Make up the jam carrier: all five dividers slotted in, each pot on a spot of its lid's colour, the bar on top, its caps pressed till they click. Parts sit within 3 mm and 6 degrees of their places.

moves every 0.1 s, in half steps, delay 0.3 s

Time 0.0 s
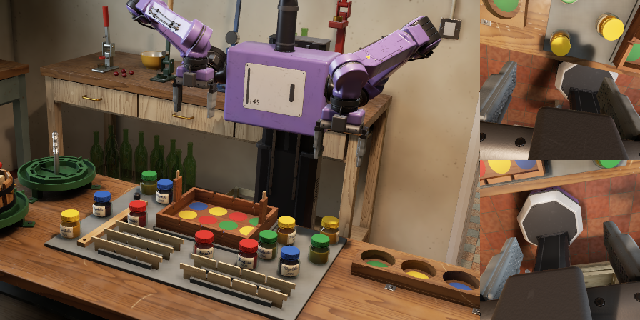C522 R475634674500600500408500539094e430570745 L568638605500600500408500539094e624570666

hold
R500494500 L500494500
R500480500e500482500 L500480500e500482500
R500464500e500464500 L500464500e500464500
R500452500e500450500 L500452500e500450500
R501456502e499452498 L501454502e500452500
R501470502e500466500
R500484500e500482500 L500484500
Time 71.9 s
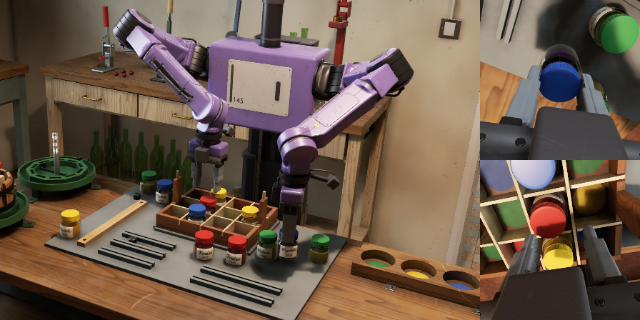C522 R486670636500600499409500542051e429576684 L536668572500600500517500598043e596581622

R398530583 L387494604
R393538572502500499509 L387508604
R397538557 L388522605
R409534542 L389532603e410498507
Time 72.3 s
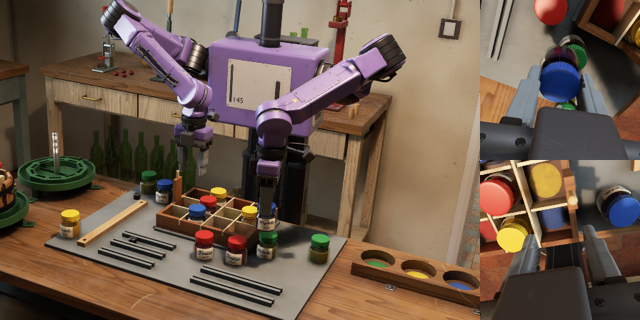C522 R473669650500600499409500542051e418573699 L521662586500600499517500598043e588575624

R438524527 L401538595
R465516514 L416536579
L443524553
L470514530
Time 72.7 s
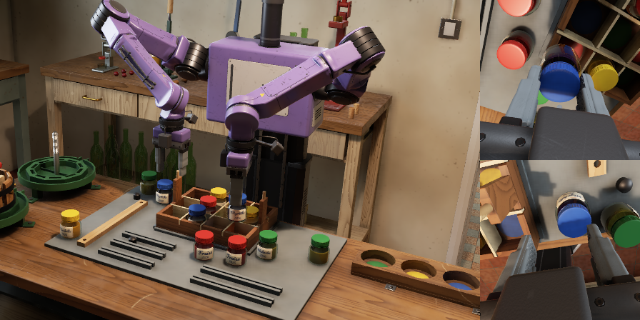C522 R459674658501600500409501542060e409577711 L504666601500600500517500598043e575573625

R498500501501500502500
hold
hold
hold
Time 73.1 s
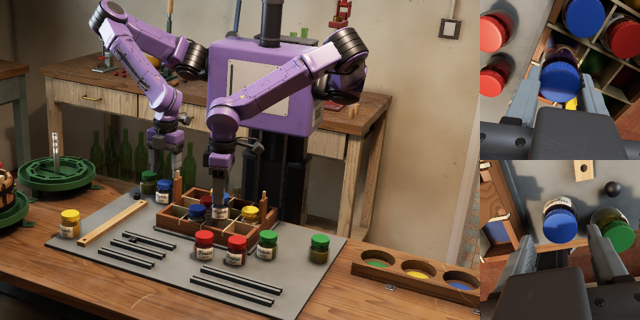C522 R457675658501600500409500542060e408577712 L497669607500600500517500598043e569574626

L500522500
R500504500 L501544502
R500526500 L501564502
R500550500 L500566500
R500556500 L500556500
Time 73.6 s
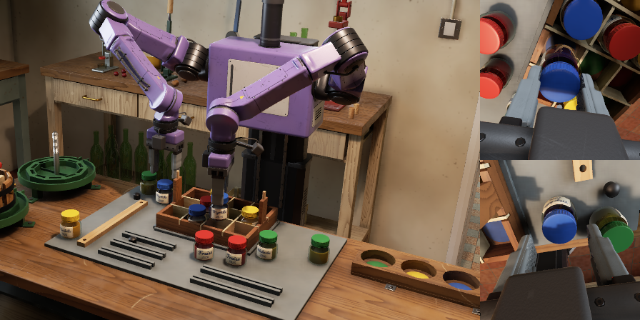C522 R457675658500600500409500542060e409577712 L497671608500600500517500598043e567575625

R498548501 L500538500
R500530500
hold
hold
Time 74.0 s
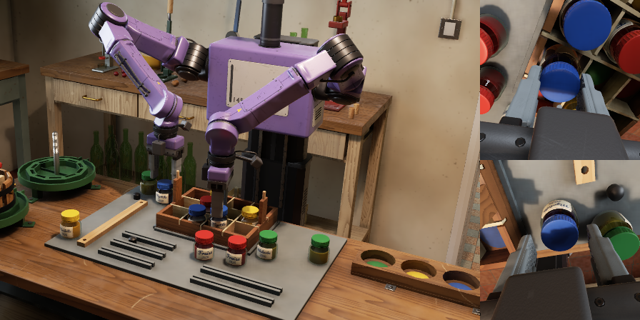C522 R457681658500600500409500542060e409579709 L497679608500600500517500598043e565578624

R501500502500500500460 L500502500500500500510
R500500500500500500460 L500502500500500500508
R500500500500500500460
R500500500500500500490
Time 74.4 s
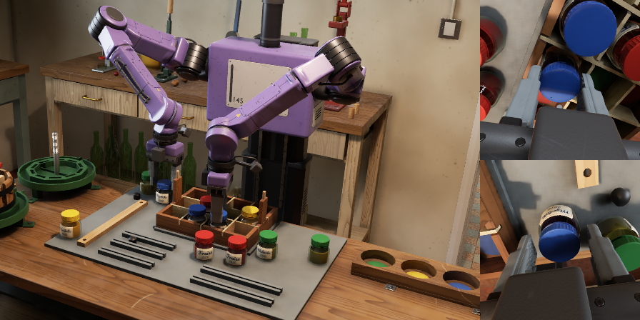C522 R457684658500600500409500542060e409581707 L497682608500600500517500598043e564579624

R500494500500500500490 L500496500
R504470498500500500490 L500476496e511494499
R514438496 L495454485500498500500e513490500
R536410487 L486450456500494500500
R561400480 L476458425500488500500
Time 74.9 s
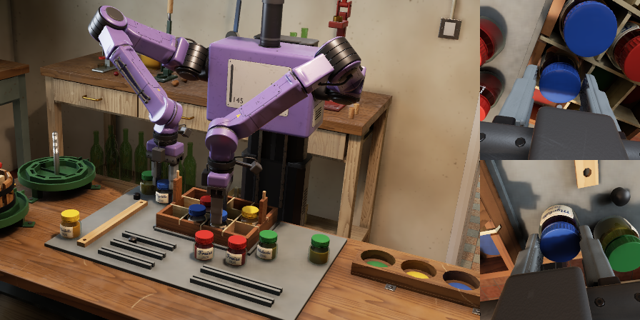C522 R457684658500600501409500542043e409580707 L497682608500600500518500598051e564579624

R591422468 L470478399500484500500
R611456459 L466494386500482500509
R615486457 L468502394500484500500
R607502463 L474504411500488500500
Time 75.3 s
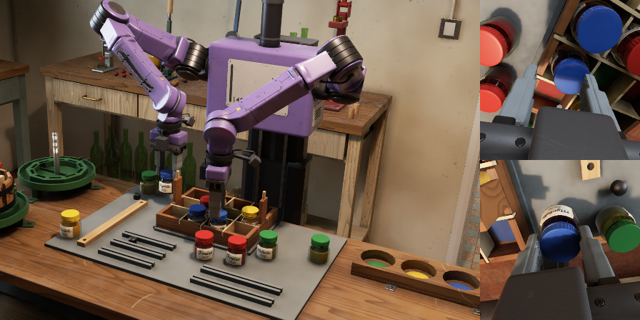C522 R460674657500600500409500543043e410576709 L495676603500600500515500599051e565579624

R577506475 L482502442500492500500
L489500468
hold
hold
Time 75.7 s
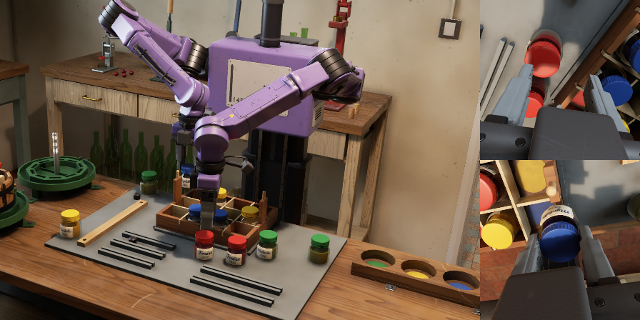C522 R476669651499600501409499542043e420573696 L490675587500600500507500600060e559587623

hold
hold
hold
hold
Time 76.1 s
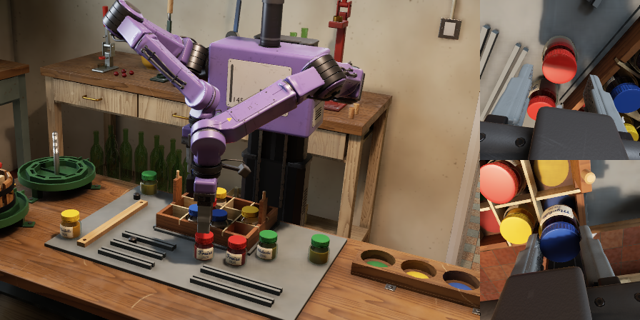C522 R482669649500600500409500542043e423573692 L489675583500600500505500600060e556590623

hold
R500522500
R500544500e509514481 L500504500
R500564500e509522472 L500528500
R500566500e511526471 L500552500
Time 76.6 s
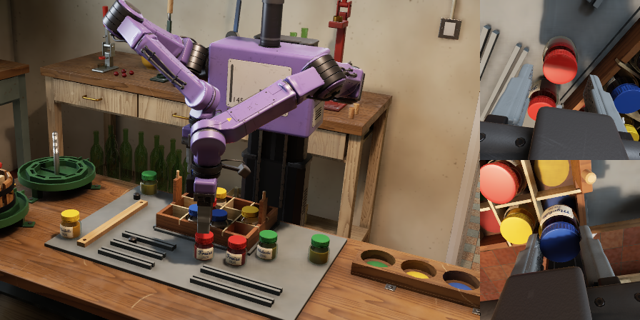C522 R482669649500600500409500542043e423574692 L489675583500600500505500600060e556590623

R500554500e507522477 L501558502
R500538500 L501548502
R500520500 L501528502
hold
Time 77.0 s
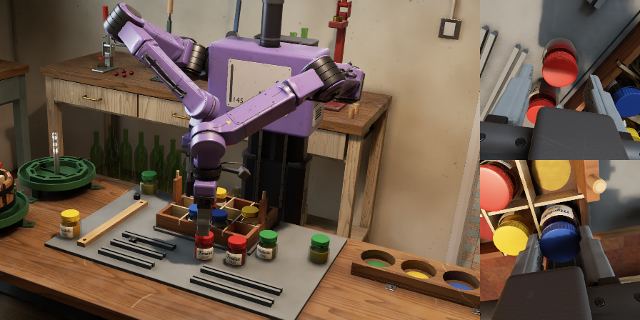C522 R482677649500600501409499542043e424576689 L489678583500600500505500600060e556592622

hold
R500502500500500500510 L500500500498500501460
R500502500500500500508 L500500500500500500460
L499500498500500500460
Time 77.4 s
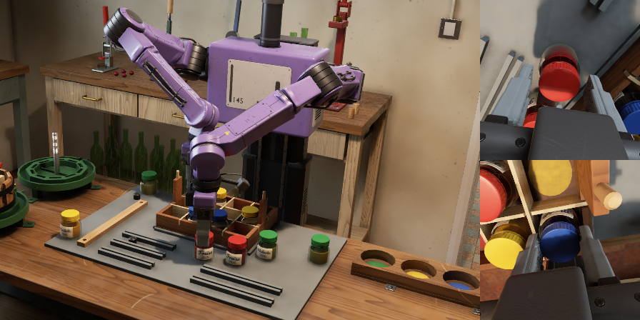C522 R482682649500600500409500542043e425578686 L489684583500600500505500600060e555595622

L500500500500500500490
R499494503 L500496500500500500490
R495468504 L504472503500498500490
R485440509 L511444508500494500500e524462500
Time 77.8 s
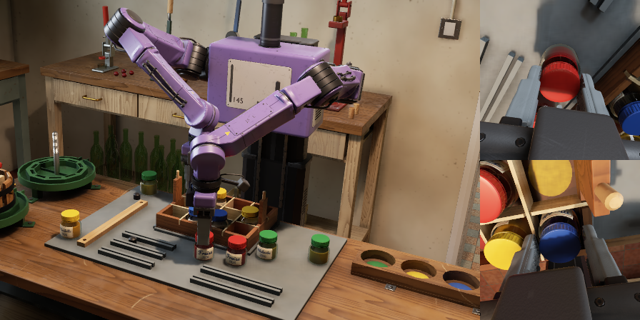C522 R482682649500600500409500542051e425578686 L489684583500600500505500600043e555595622

R452438529 L526414523500486500500
R416452552 L545400541500476500500
R388478572 L566400555500468500500
R374496581500500500509 L578410567500460500500
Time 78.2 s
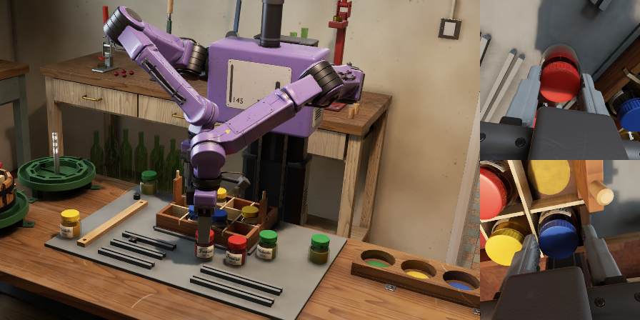C522 R481677649500600500409500542051e422575691 L489680583500600500503500600043e557590622

R370506585 L585438573502456499500
R372510584 L586472575502456499500e576424531
R384512578 L574510565502462499500e556454520
R402510568 L558538548502472499500
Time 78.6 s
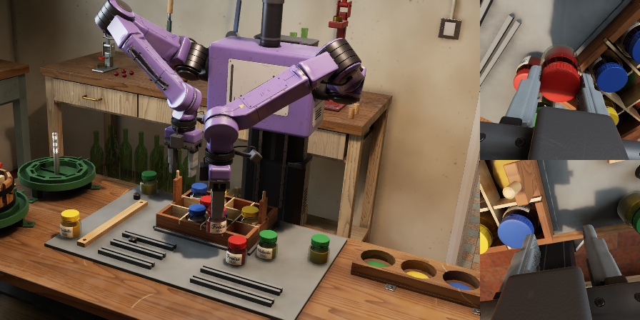C522 R464673659500600500409500542060e410575711 L498666591500600499487501599043e569574625

R432508547 L536538530502482499500
L518528516
hold
hold
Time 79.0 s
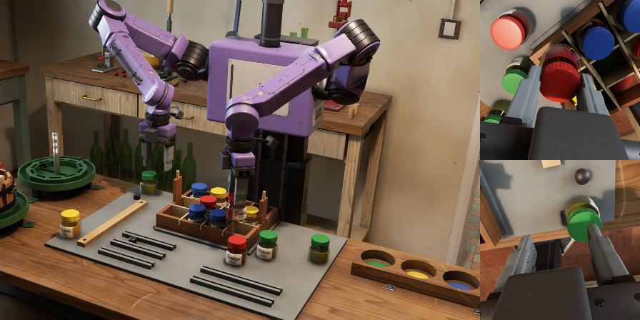C522 R447675671500600499409501542060e403580732 L509667600500600500469500595043e576569628

L503500501
hold
L500502500
L500522500
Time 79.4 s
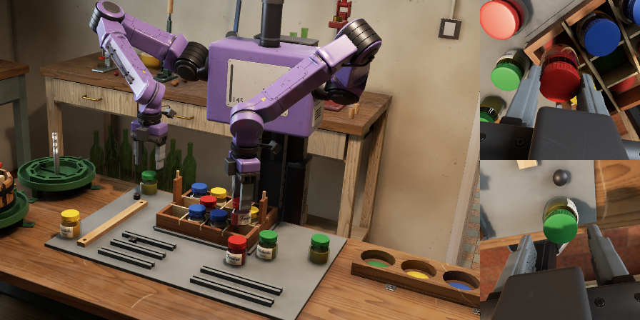C522 R444675673500600500409500542060e403580734 L511669601500600500466500594043e576569628

L500544500
L502562499
L500566500
L502554499
